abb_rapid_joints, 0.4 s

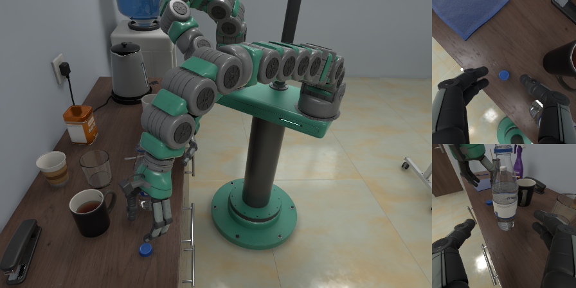R joints -21 9 29 36 3 -22 35, 711 -39 114, 92 12 -36, 13 -99 1, 100, tips 0 -59 145, 12 58 146, -12 58 146. L joints -5 24 -3 3 1 25 91, 919 65 104, 38 -6 -92, -17 -98 0, 54, tips 0 36 145, 12 -35 146, -12 -35 146. Camera 1179 397 635, -68 -40 -61, -53 85 4
T_ROB_R: MoveAbsJ [-20.8,8.8,29.3,35.6,2.5,-21.7,35.1], vmax, fine, tool0;
T_ROB_R: g_MoveTo 100.1;
T_ROB_R: Set_thumb [0.0,-59.4,145.2];
T_ROB_R: Set_index [11.5,57.8,146.4];
T_ROB_R: Set_middle [-11.5,57.8,146.5];
T_ROB_L: MoveAbsJ [-5.3,23.5,-3.0,2.7,1.3,25.3,91.1], vmax, fine, tool0;
T_ROB_L: g_MoveTo 53.7;
T_ROB_L: Set_thumb [0.0,36.3,145.3];
T_ROB_L: Set_index [11.5,-34.6,146.4];
T_ROB_L: Set_middle [-11.5,-34.6,146.4];

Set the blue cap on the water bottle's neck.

T_ROB_R: MoveAbsJ [-20.7,9.2,28.8,35.6,1.0,-22.3,37.2], vmax, fine, tool0;
T_ROB_R: g_MoveTo 98.6;
T_ROB_R: Set_thumb [0.0,-57.4,145.2];
T_ROB_R: Set_index [11.5,56.8,146.4];
T_ROB_R: Set_middle [-11.5,56.8,146.4];
T_ROB_L: MoveAbsJ [-5.3,23.6,-3.0,2.6,1.3,25.2,91.1], vmax, fine, tool0;
T_ROB_L: g_MoveTo 54.2;
T_ROB_L: Set_thumb [0.0,36.6,145.3];
T_ROB_L: Set_index [11.5,-34.9,146.4];
T_ROB_L: Set_middle [-11.5,-34.9,146.4];
